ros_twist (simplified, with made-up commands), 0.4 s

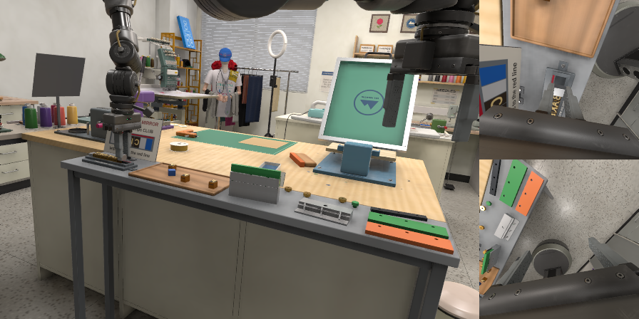R 585 -240 247, 0 0 -100, 0 -100 0, 110. L 206 449 47, 0 0 -100, -73 -68 0, 20. Base. Camera 152 -589 295, 38 89 -24, 93 -37 8

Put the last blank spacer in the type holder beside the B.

right_twist: {linear: {x: 0.000, y: 0.000, z: 0.000}, angular: {x: 0.00, y: 0.00, z: 0.00}}
right_gripper: {position: 0.110}
left_twist: {linear: {x: 0.000, y: 0.002, z: -0.023}, angular: {x: 0.00, y: 0.00, z: 0.00}}
left_gripper: {position: 0.000}
cmd_vel: {linear: {x: 0.000, y: 0.000}, angular: {z: 0.000}}
